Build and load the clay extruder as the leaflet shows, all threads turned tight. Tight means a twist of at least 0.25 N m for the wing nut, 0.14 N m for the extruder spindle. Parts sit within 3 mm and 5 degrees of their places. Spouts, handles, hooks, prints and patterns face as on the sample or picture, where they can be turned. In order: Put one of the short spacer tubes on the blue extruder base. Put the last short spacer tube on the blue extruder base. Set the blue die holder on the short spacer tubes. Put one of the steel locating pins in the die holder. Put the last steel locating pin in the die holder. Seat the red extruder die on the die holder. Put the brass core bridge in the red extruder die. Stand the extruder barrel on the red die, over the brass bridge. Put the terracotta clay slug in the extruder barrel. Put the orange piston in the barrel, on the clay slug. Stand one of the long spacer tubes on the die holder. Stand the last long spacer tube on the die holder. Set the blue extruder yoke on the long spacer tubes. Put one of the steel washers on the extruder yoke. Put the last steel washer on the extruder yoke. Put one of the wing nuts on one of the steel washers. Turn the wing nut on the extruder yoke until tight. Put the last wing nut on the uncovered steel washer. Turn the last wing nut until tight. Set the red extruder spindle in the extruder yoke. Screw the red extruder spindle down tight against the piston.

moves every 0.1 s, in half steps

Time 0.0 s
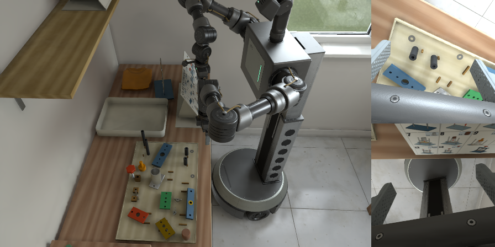C548 R514748544500600500483500599110e501648597 L517767473500600500517500401110e528687416

hold
E509497
E533488
E566476
E601463
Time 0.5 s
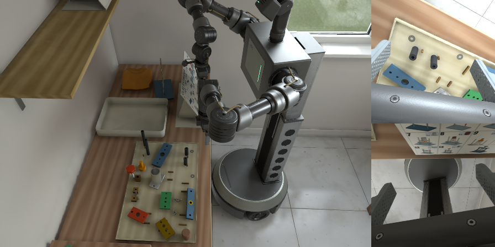C548 R514748544500600500483500599110e501648597 L517767473500600500517500401110e528687416

E626454
E638450
E633451
E614458
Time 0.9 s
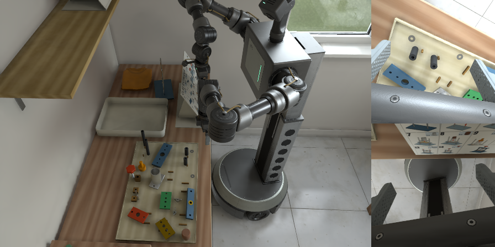C548 R514748544500600500483500599110e501648597 L517767473500600500517500401110e528687416

E582470
hold
hold
hold
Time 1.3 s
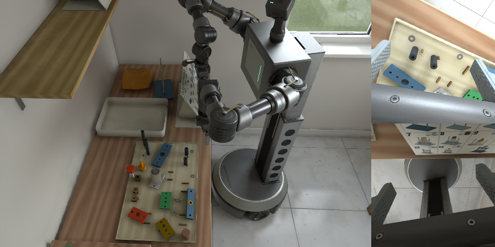C548 R514748544500600500483500599110e501648597 L517767473500600500517500401110e528687416

hold
hold
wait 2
E494502
E476508
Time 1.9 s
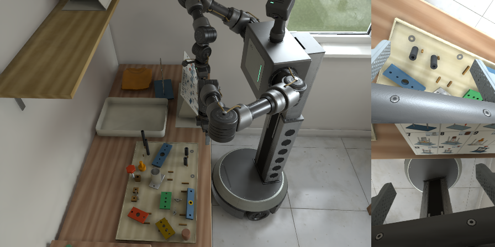C548 R514748544500600500483500599110e501648597 L517767473500600500517500401110e528687416

E446517
E413528
E382537
E360545
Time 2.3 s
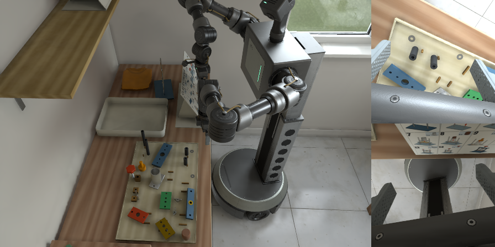C548 R514748544500600500483500599110e501648597 L517767473500600500517500401110e528687416

E348548
E348549
E358545
E380538
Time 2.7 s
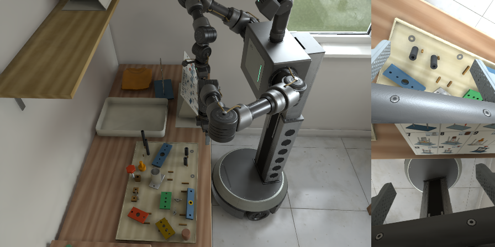C548 R514748544500600500483500599110e501648597 L517767473500600500517500401110e528687416

E410529
E446518
hold
hold
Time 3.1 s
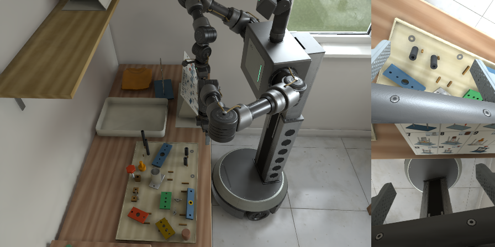C548 R514748544500600500483500599110e501648597 L517767473500600500517500401110e528687416

hold
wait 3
L500498500
R500492500e500492500 L500492500e500492500
R500478500e500478500 L500478500e500478500
